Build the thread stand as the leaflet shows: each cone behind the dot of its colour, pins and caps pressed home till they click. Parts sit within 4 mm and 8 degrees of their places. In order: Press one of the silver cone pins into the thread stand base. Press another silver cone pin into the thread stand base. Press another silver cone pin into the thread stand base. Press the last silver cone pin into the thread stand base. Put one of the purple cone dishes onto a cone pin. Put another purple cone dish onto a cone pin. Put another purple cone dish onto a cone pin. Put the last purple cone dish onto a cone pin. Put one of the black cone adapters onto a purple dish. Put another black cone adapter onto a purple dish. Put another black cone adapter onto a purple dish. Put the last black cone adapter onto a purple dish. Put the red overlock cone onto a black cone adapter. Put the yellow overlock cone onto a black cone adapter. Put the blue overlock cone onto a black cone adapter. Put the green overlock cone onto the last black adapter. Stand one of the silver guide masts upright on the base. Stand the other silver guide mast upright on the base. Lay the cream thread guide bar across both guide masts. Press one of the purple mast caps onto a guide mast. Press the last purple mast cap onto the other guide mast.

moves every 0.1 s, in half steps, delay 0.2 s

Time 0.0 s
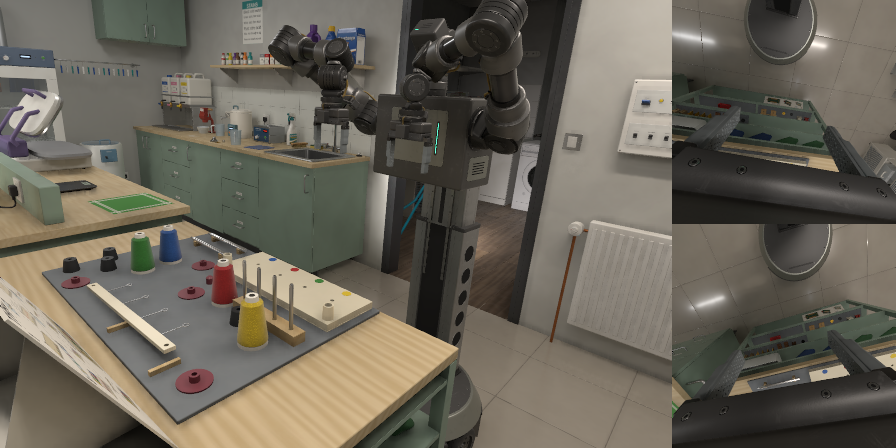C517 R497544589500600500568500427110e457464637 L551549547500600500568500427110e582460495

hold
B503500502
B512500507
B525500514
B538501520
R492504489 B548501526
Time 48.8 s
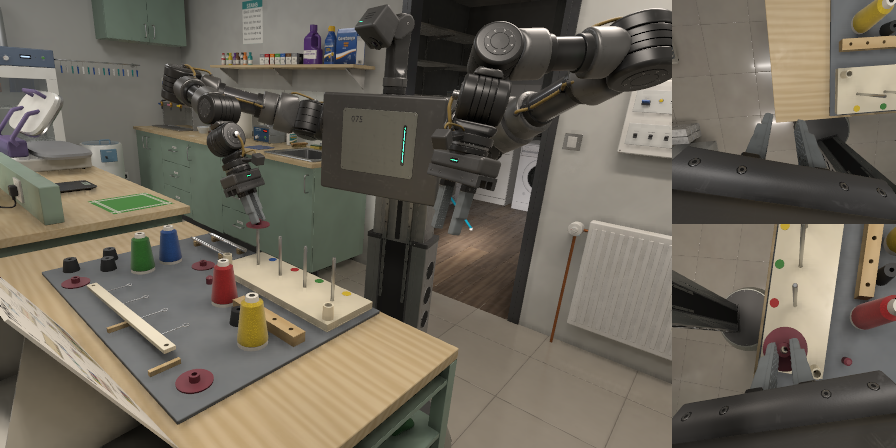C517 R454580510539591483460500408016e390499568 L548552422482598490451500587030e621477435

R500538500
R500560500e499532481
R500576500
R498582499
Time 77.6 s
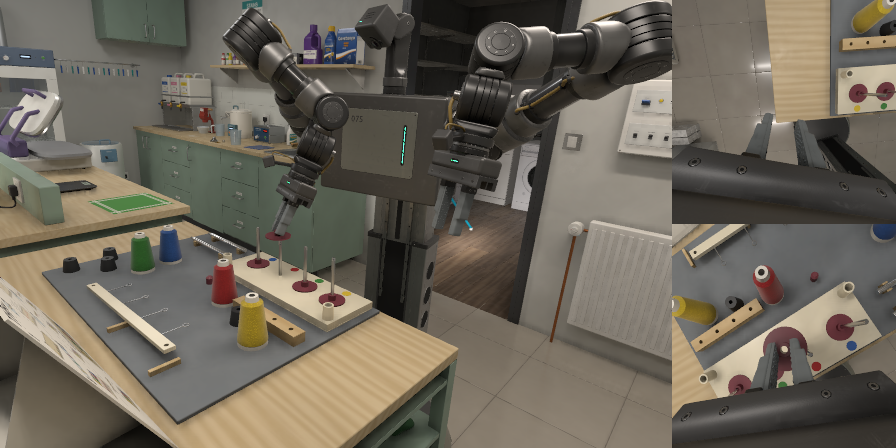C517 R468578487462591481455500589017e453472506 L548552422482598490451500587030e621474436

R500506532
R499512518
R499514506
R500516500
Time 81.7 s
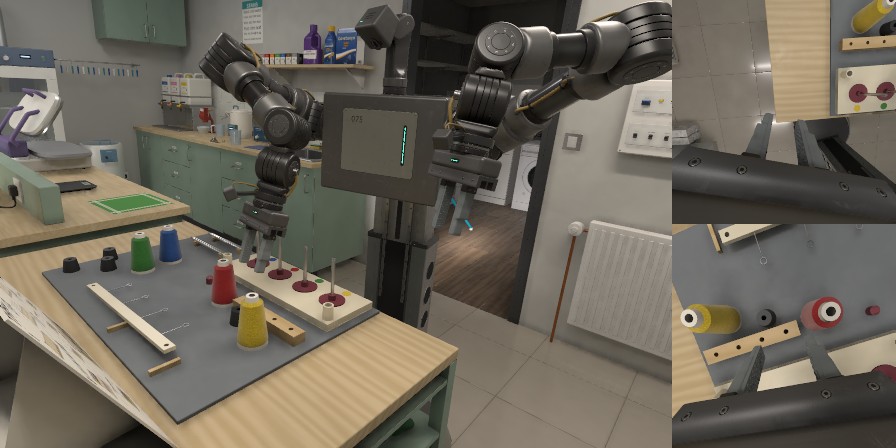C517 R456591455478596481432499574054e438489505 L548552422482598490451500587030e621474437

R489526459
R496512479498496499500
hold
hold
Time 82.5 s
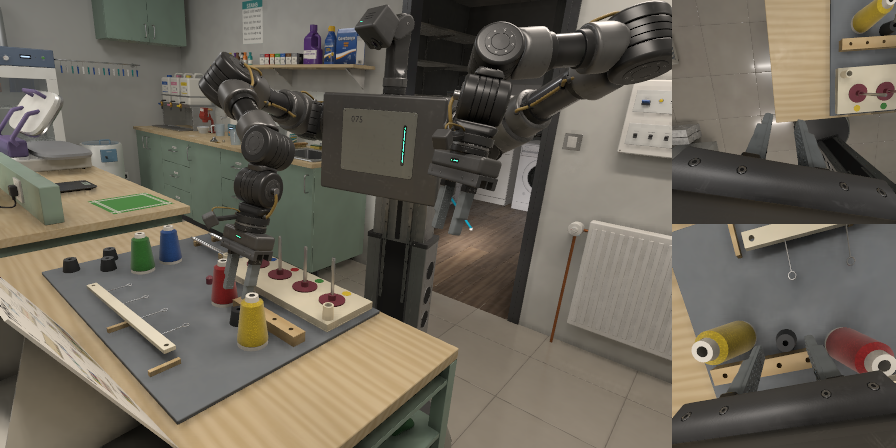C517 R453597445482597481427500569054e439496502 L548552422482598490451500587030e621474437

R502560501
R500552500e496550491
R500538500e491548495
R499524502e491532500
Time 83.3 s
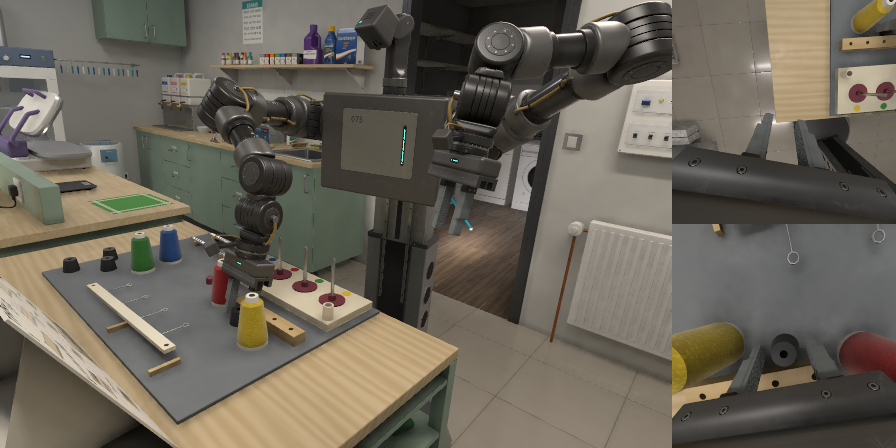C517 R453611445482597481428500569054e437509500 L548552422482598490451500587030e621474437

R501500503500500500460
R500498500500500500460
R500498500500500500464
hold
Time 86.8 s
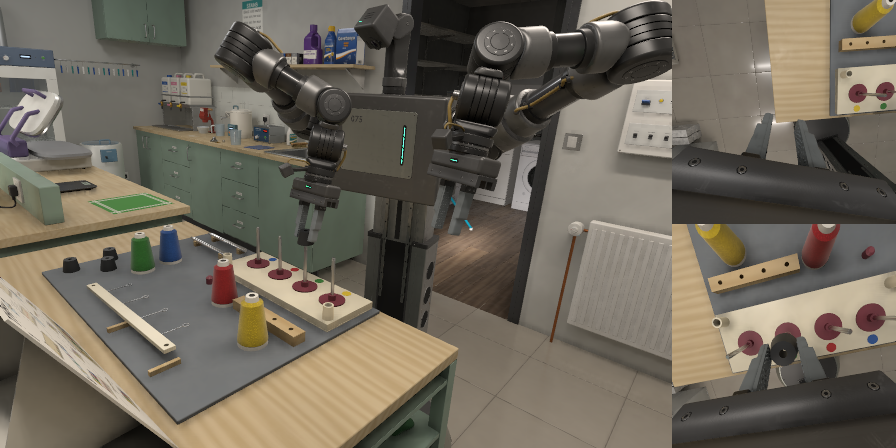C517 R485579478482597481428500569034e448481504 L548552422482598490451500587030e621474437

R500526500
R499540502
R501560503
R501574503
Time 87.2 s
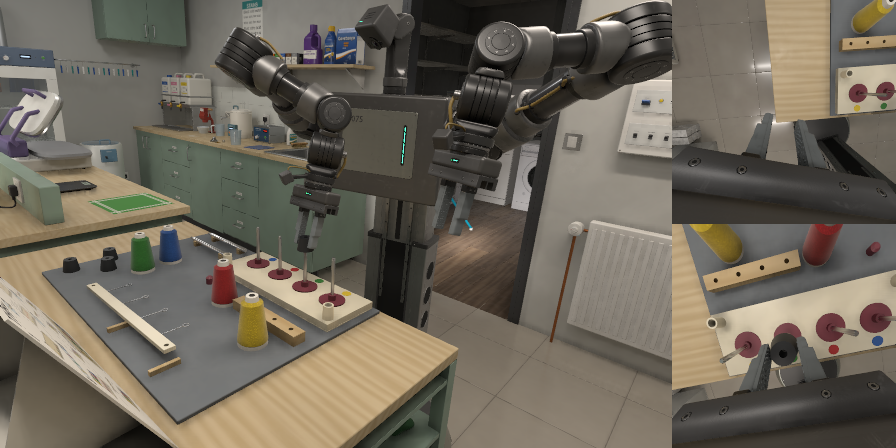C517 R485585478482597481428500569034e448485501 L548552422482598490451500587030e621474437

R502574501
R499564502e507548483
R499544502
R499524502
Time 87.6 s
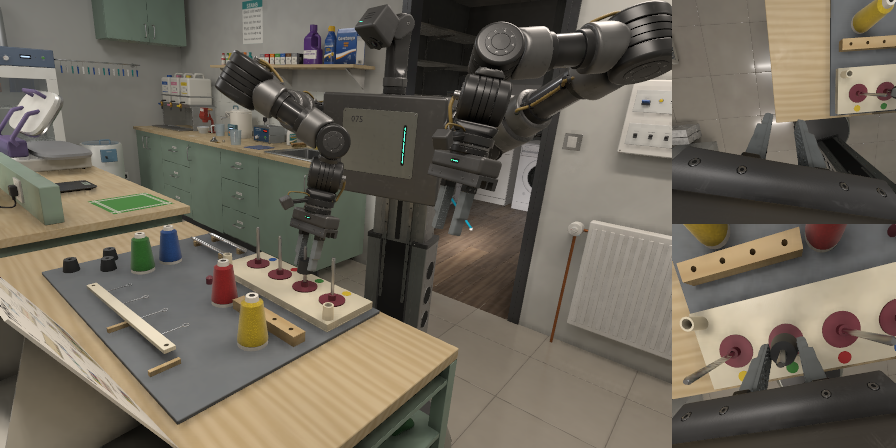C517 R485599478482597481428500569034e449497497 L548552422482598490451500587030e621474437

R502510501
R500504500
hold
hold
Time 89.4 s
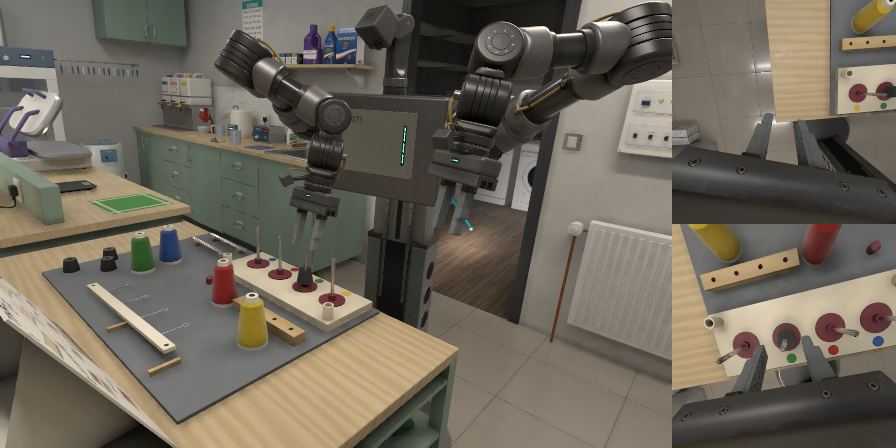C517 R484580479482596481427500569046e447481504 L548552422482598490451500587030e621474437

R408470516503496495500e408478565
R392480524506496494500e396492574
R387488525506496494500e394502580
R385492524505496496500
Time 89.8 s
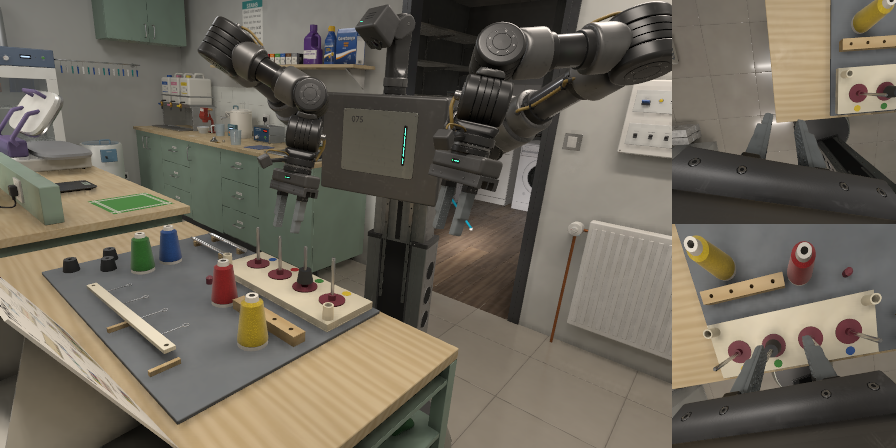C517 R468573482485597483426500567054e430477516 L548552422482598490451500587030e621474437

R387496525505496496500
R388498523506496497500
R385502524506496497500
R385504524505496496500
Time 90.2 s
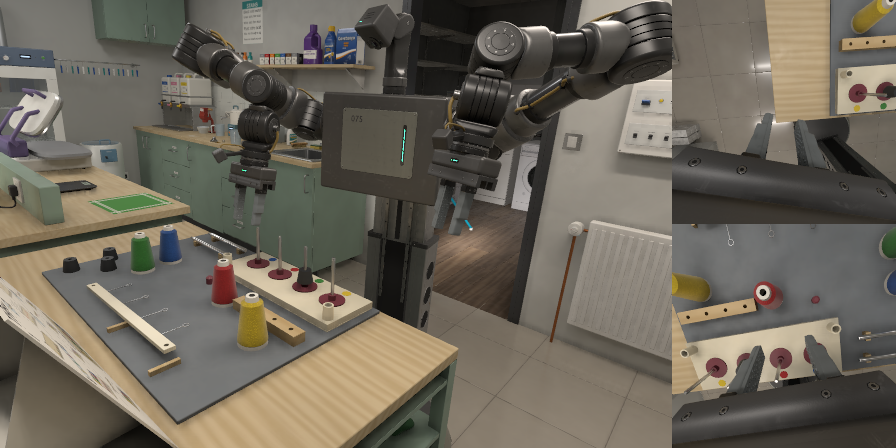C517 R445572487489598487424500565054e411480533 L548552422482598490451500587030e621474437

R387506525505496496500e451518578
R385506524504496498500
R386508522505496499500
R389512524505496499500
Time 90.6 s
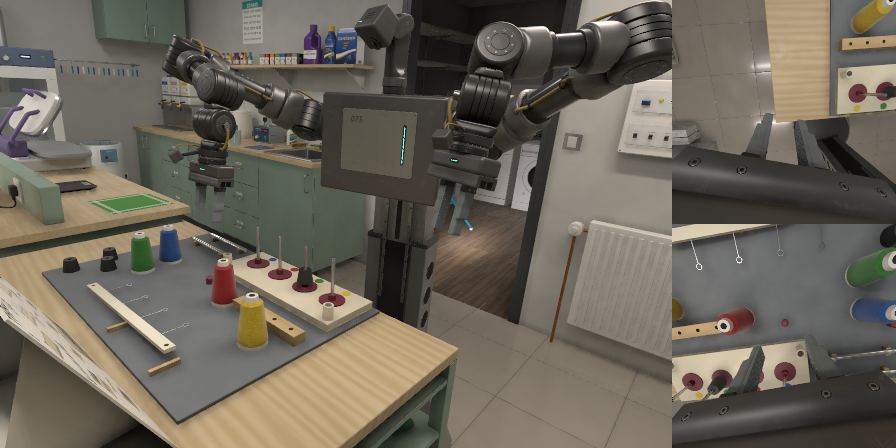C517 R421573492492599490422500562054e400484550 L548552422482598490451500587030e621474437

R388516523505494496500
R388518523505494496500e483518534
R388520523505496499500e488516521
R389522522505496499500e491518511
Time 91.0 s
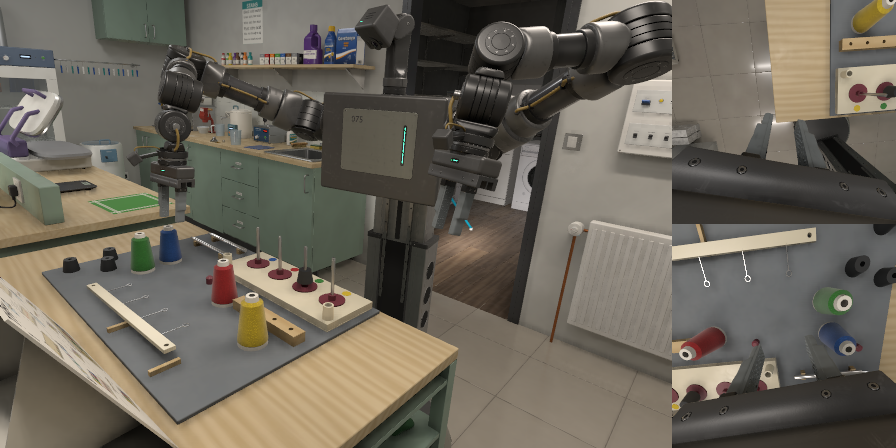C517 R398577497496600493420501559054e395489559 L548552422482598490451500587030e621474437

R392528524505496499500e493522500
R391534521504496498500
R397542519504496498500e492542482
R408548519504496498500e495548469
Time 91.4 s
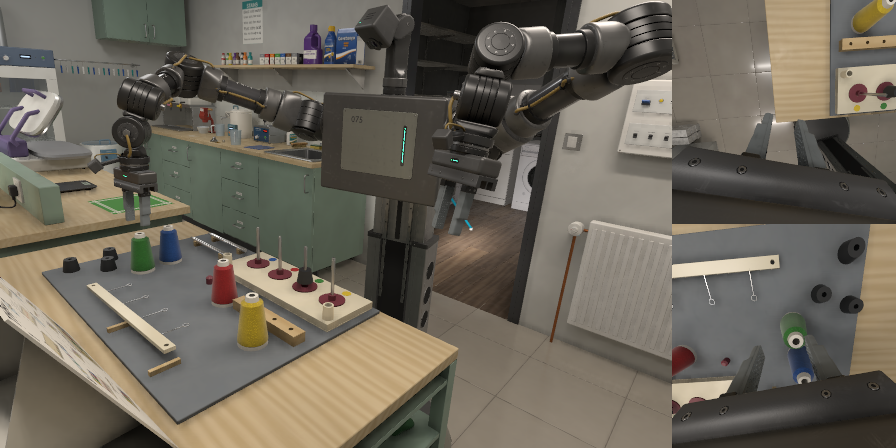C517 R375582501498600497418500557054e393493560 L548552422482598490451500587030e621474437

R429546515e497542473
R457534507502498501500e499534478
R478526501e498530487
R487526502502500501500e499528490
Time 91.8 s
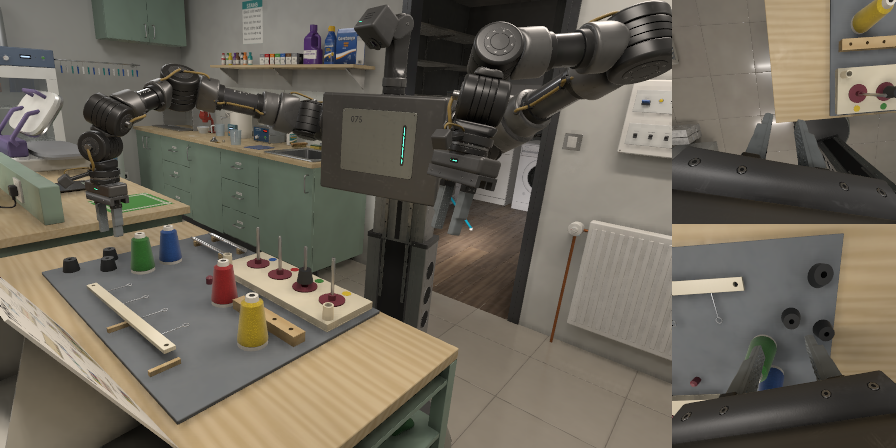C517 R360591505500600499417501555054e392502555 L548552422482598490451500587030e621474437

R489526503
R492526502
R496518500
hold
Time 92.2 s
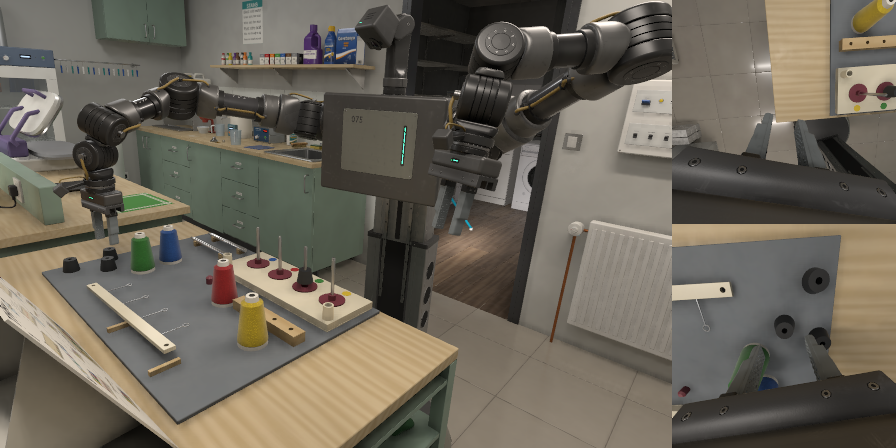C517 R358596505500600500417500555054e392507553 L548552422482598490451500587030e621474437

R500500500
hold
hold
R499526497
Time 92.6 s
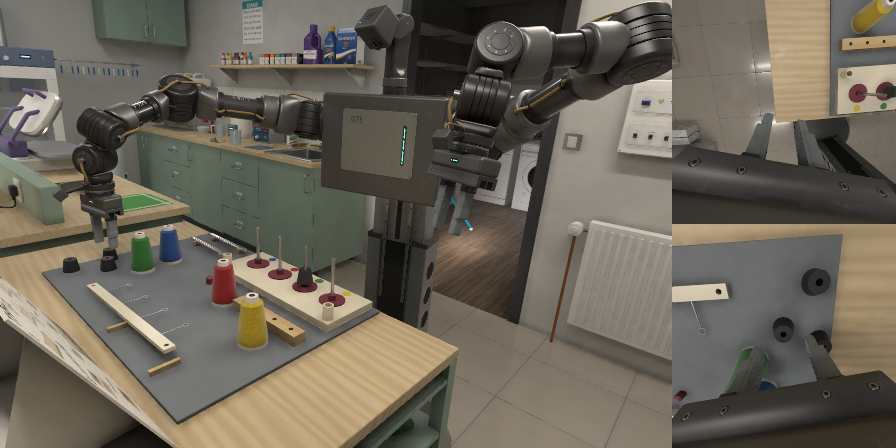C517 R358597505500600500417500555054e392508553 L548552422482598490451500587030e621474437

R498550496e499542490
R498562496
R498554499
R500538500
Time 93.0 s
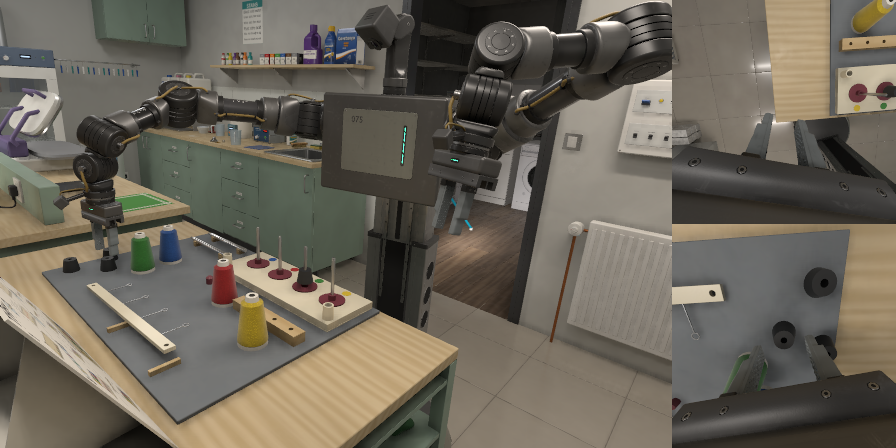C517 R357605505500600500417500555054e392514551 L548552422482598490451500587030e621474437

R503522499
R501510498
hold
R500500500
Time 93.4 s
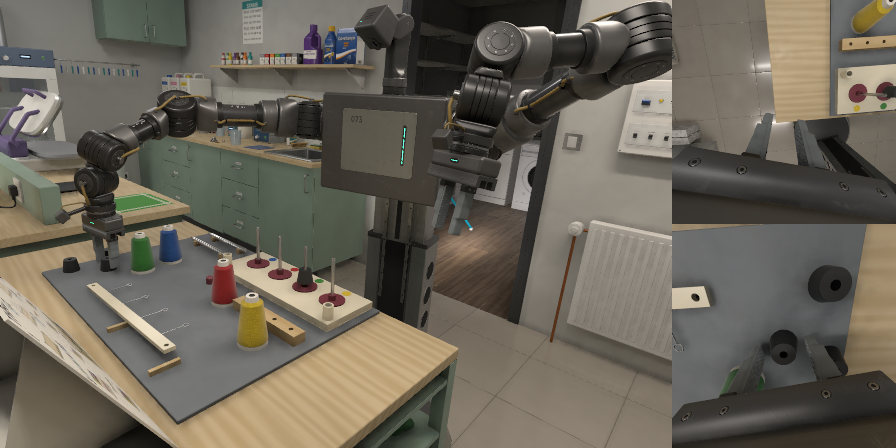C517 R357611504500600500417500555054e392518550 L548552422482598490451500587030e621474437

R500500500500498500460
R500498500500500500460
R500498500500500500460
R500500500500500500460
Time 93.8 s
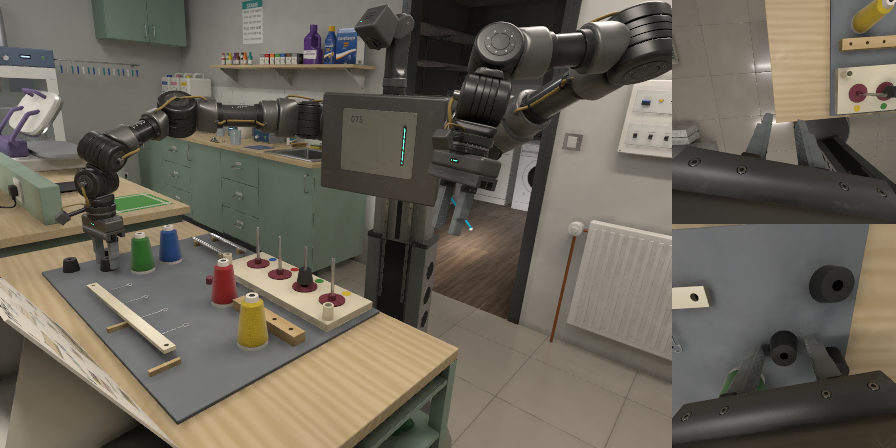C517 R357611504500600500416500555046e392518550 L548552422482598490451500587030e621474437

R500500500500500500466
hold
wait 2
R502478501
R502454501
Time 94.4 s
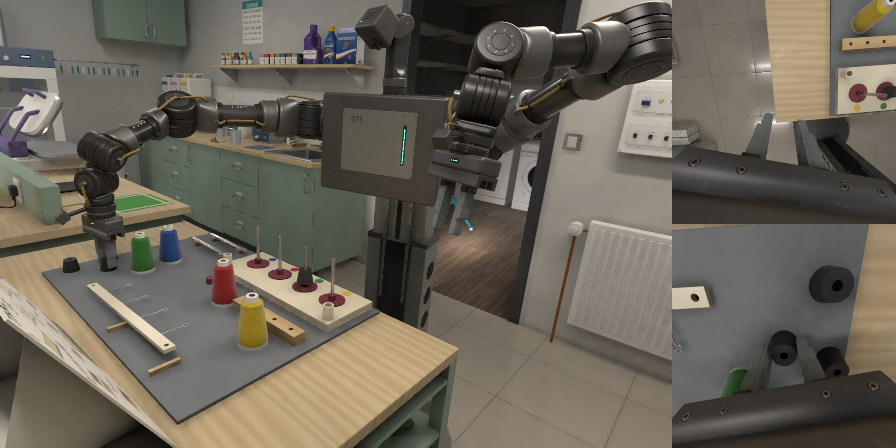C517 R357611504500600500417500555033e392518550 L548552422482598490451500587030e621474437

R503432502
R508424502
R515430502
R519442504
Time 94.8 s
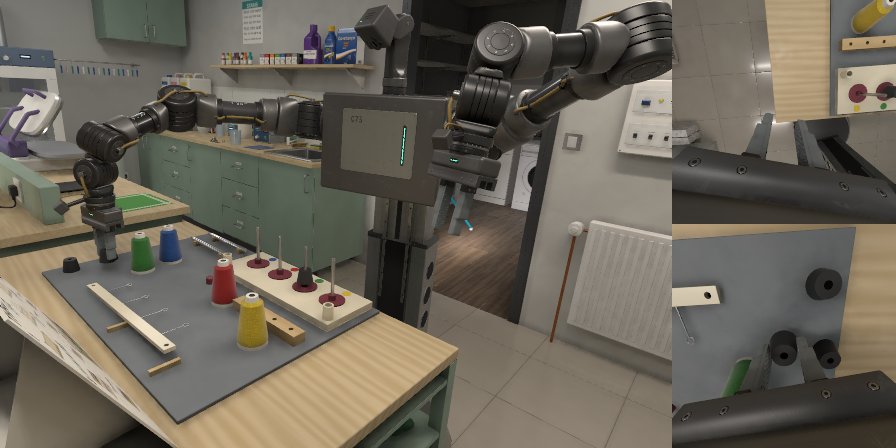C517 R358601505500600500417500555033e392510553 L548552422482598490451500587030e621474437

R519460504
R517474503
R521476503
R532466504
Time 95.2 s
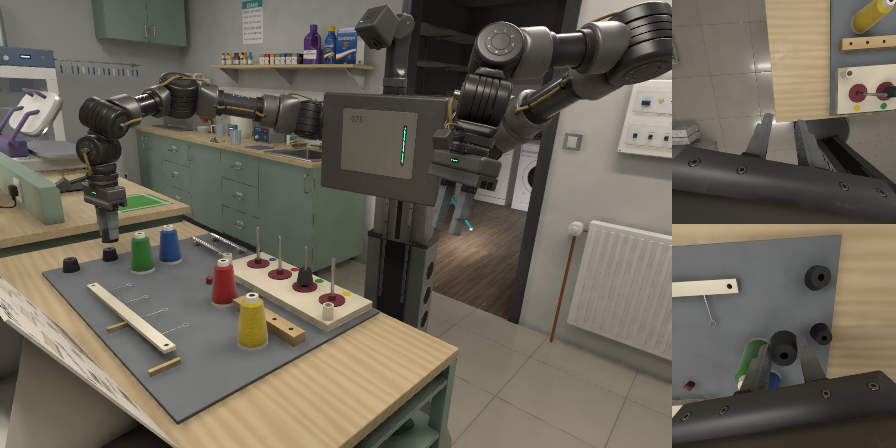C517 R361591505500600500417500555033e391505556 L548552422482598490451500587030e621474437

R555454508e498464536
R581448512e501450542
R599452515e504448541
R607462518e505456535
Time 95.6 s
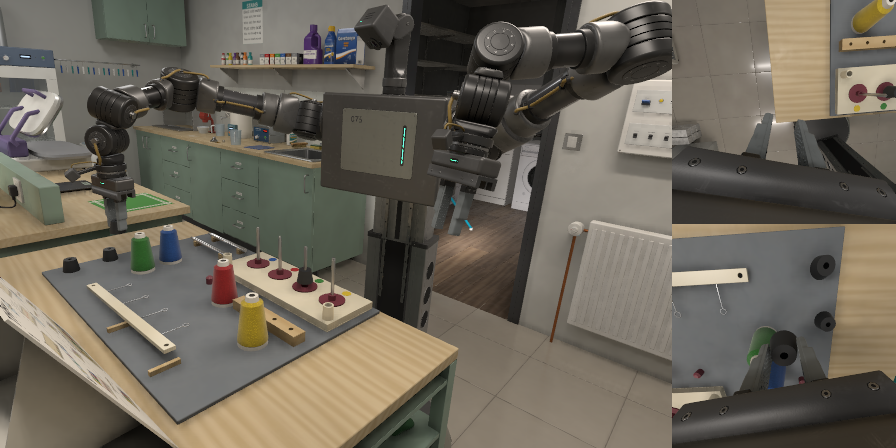C517 R369583506499600500417500555033e391498563 L548552422482598490451500587030e621474437

R610474517e504472525
R613482516e507470516
R613490516e510468506
R615492517e511470497
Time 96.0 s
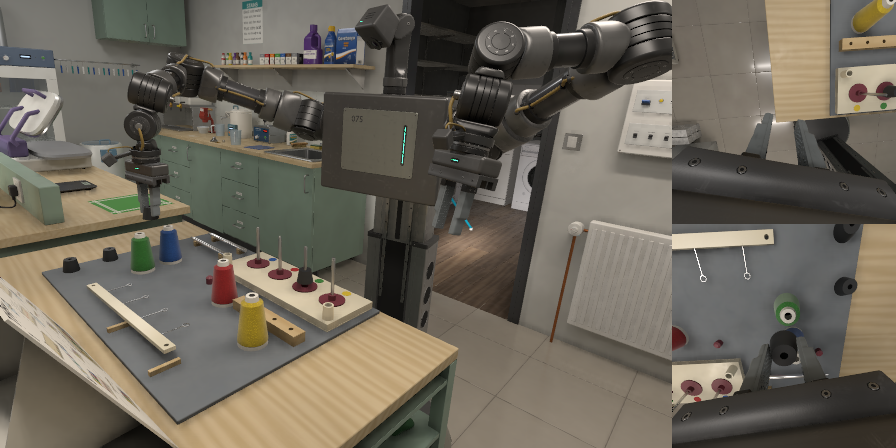C517 R391576509499600500417499555033e392490569 L548552422482598490451500587030e621474437

R616498518
R615500517
R613506516
R611510515
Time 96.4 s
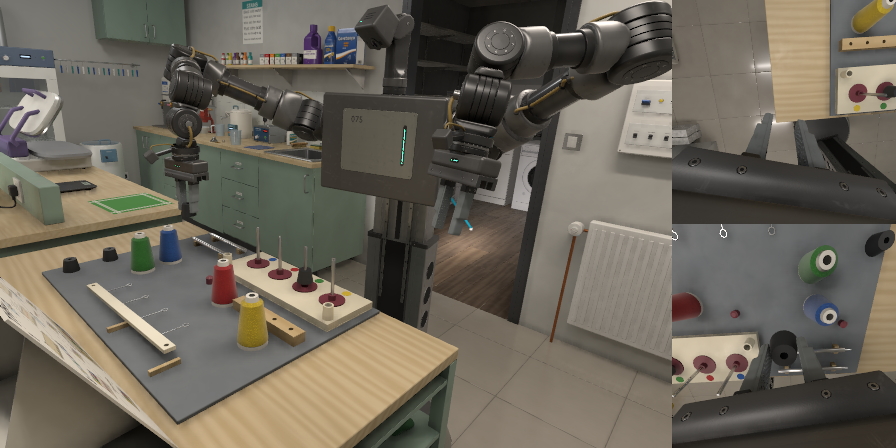C517 R414575513499600500417499555033e394486566 L548552422482598490451500587030e621474437

R602512515
R583510513e522484450
R558506508e517488462
R534504505
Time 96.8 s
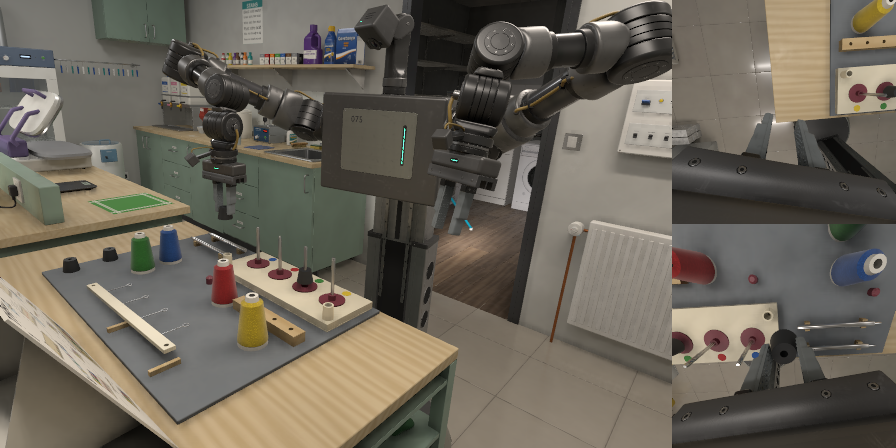C517 R435576516499600500417499555032e398483556 L548552422482598490451500587030e621474437

R515504502
hold
hold
hold
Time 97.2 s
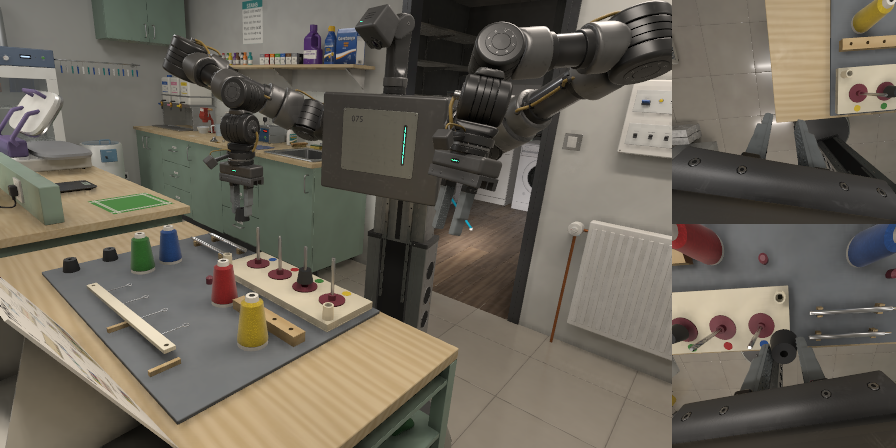C517 R442577517500600500417500555032e399483553 L548552422482598490451500587030e621474437

R502498501
R509500496
R523500488
R535502479
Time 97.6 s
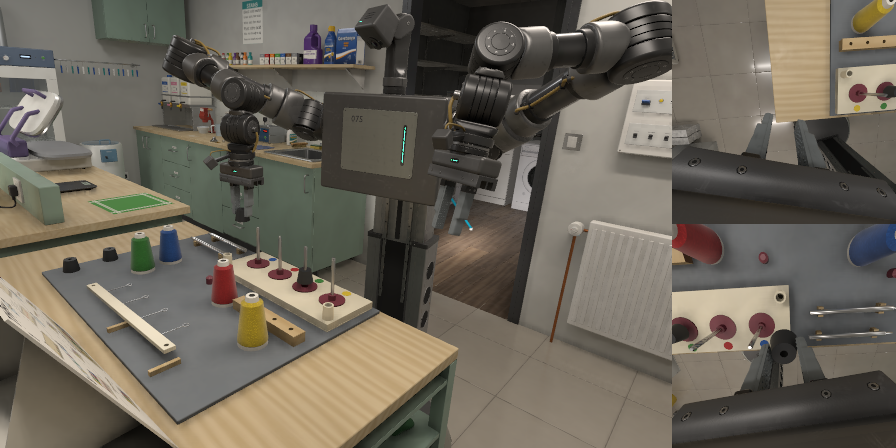C517 R442577517500600500417500555032e400483552 L548552422482598490451500587030e621474437

R542502475
R542502475
R537502480
R527506485
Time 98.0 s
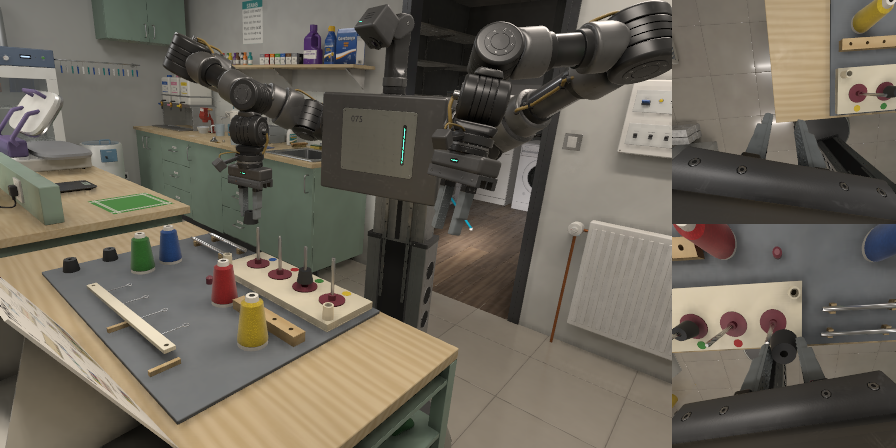C517 R450578512500600500417500555032e404482543 L548552422482598490451500587030e621474437

R513510494
R501514498
R498514499
R499522502e500512491
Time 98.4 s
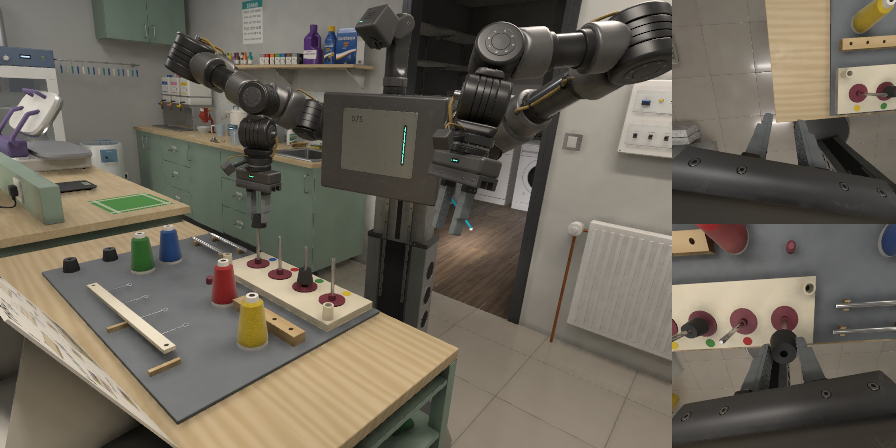C517 R453580510500600500417500555032e406483538 L548552422482598490451500587030e621474437

R502534501
R500552500
R500568500
R499574502
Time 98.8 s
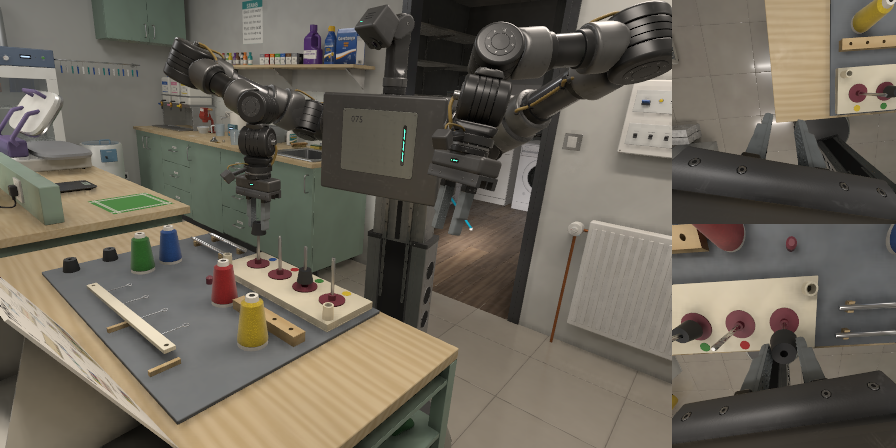C517 R453587510500600500417500555032e406488535 L548552422482598490451500587030e621474437

R499568502
R500550500
R500532500
R500516500
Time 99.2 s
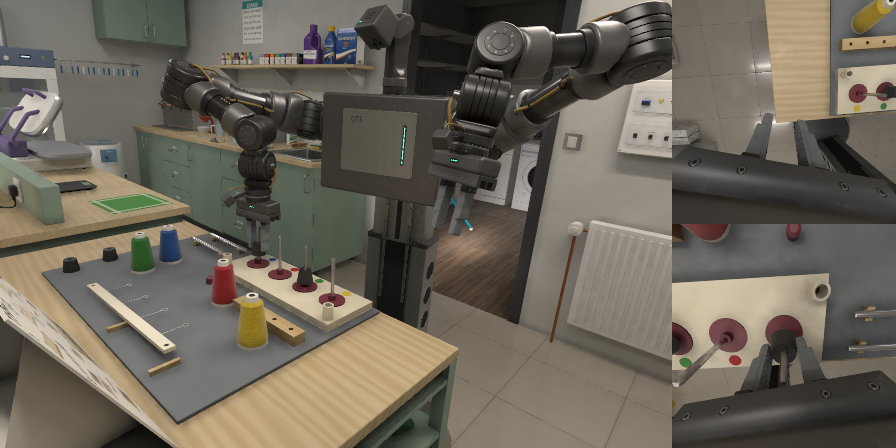C517 R453600510500600500417500555032e405501530 L548552422482598490451500587030e621474437

hold
hold
hold
R502508501500500500514
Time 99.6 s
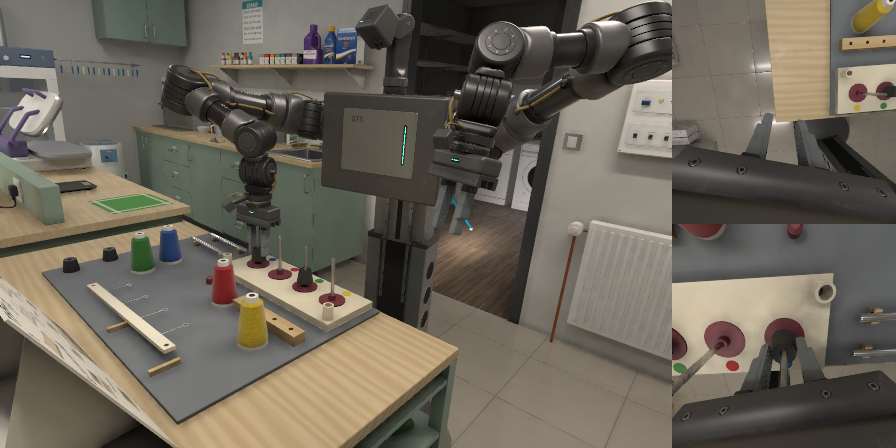C517 R453601510500600500417500555032e405502530 L548552422482598490451500587030e621474437

Re503500495
hold
hold
R499492502
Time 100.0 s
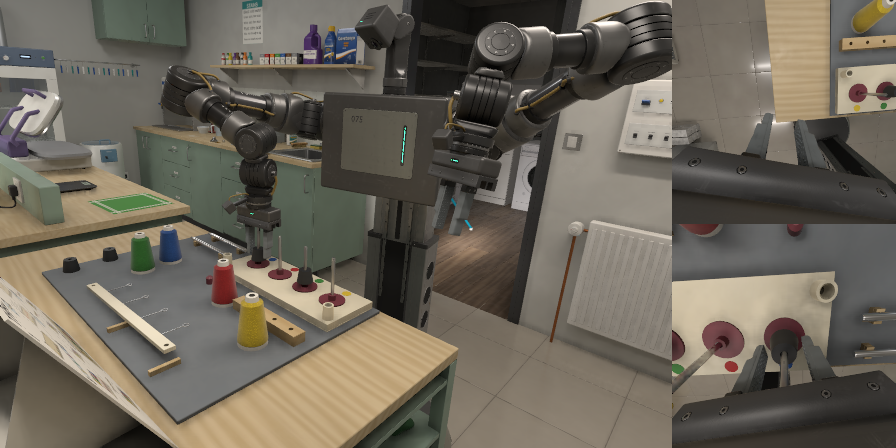C517 R453603510500600500417500555046e405502529 L548552422482598490451500587030e621474437

R499466502
R500434500
R500408500
R499398502500500500508e508410542
